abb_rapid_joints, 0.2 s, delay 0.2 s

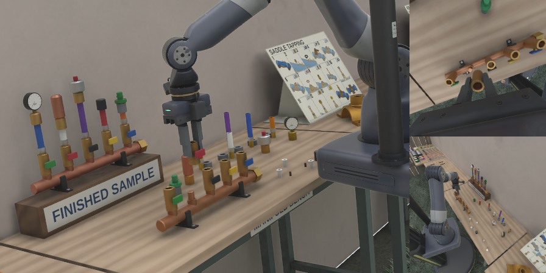R joints -65 41 79 0 61 57, 272 445 165, 0 -1 -100, 13 -99 1, 25. Torso joints 507. Base. Camera -971 1297 562, 79 -57 -24, -60 -79 -13
MoveAbsJ [-64.7,40.5,78.6,-0.5,61.1,57.2], vmax, fine, tool0;
g_MoveTo 25.4;
Set_torso [507.0];
Set_base [0.0,0.0,0.0];

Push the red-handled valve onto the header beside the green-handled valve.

MoveAbsJ [-66.6,46.9,75.8,0.0,57.1,52.7], vmax, fine, tool0;
g_MoveTo 0.0;
Set_base [-0.1,-0.1,0.0];
